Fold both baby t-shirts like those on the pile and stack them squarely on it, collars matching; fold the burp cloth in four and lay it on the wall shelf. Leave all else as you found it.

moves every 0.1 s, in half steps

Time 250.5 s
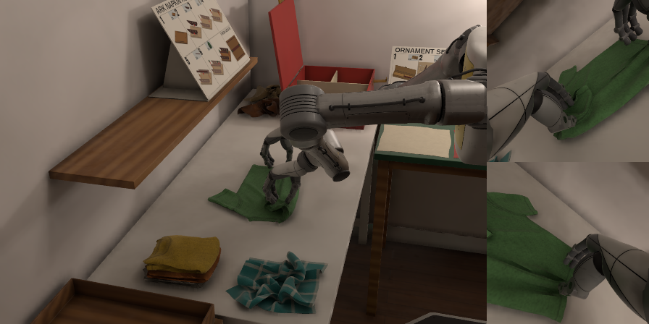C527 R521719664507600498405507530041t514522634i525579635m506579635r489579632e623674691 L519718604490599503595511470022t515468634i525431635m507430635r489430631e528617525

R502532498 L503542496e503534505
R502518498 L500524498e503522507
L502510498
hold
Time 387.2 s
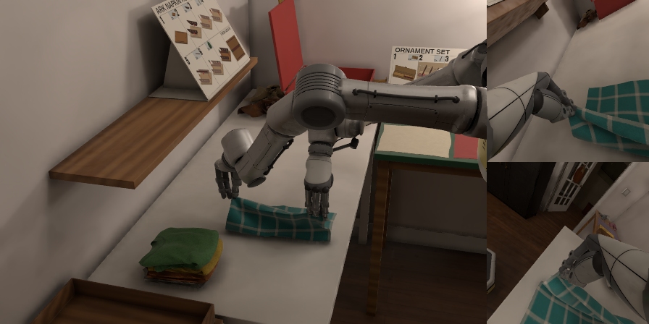C527 R543701558499600496474496404000t518546634i526554635m505553635r489551632e602663653 L484699584498600505535505406000t518453634i526447635m506449635r489449632e534598499

Rt505538478 Lt505460477
Rt505538478 L502498500t505460477
Rt505538478 Lt505460477
Rt505538478 Lt505460477
Rt505538478 Lt505460477
Rt505538478 Lt505460477
Rt505538478 Lt505460477
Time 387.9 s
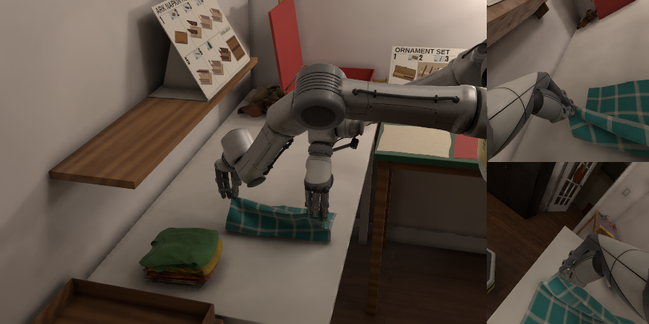C527 R543701558499600496474496404000t518546634i526554635m505553635r489551632e602663653 L484699584498600505535505406000t518453634i526447635m506449635r489449632e534598499

R503500505t505538478 L503500505t505460477
R506502513t505538478 L506500511t505460477
R510506526t505538478 L509504522t505460477
R513510536t505538478 L512508530t505460477
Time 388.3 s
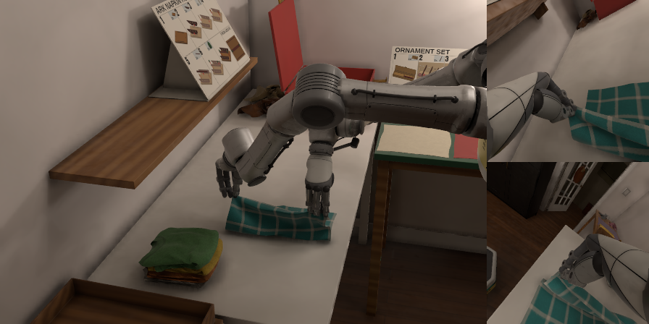C527 R544702562499600496474496404000t518546634i526554635m505553635r489551632e603663655 L485700587498600505535505406000t518453634i526447635m506449635r489449632e534599502

R514514540t505538478 L513512534t505460477
R512516540t505538478 L513514534t505460477
R513520538t505538478 L513516534t505460477
R513522536t505538478 L513520534t505460477
